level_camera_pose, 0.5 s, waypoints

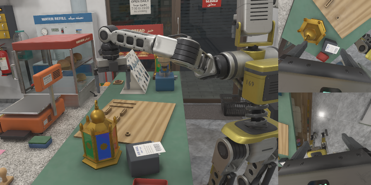R 612 187 1442, 0 100 0, 96 0 27, 110. L -116 295 880, -1 100 0, 95 1 30, 110. Base. Camera 603, -2 34 94, 100 5 0
R653547611500600500596500527110 L471574470499600500595501530110 B500500500

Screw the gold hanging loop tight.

L492573476500600500572500569110
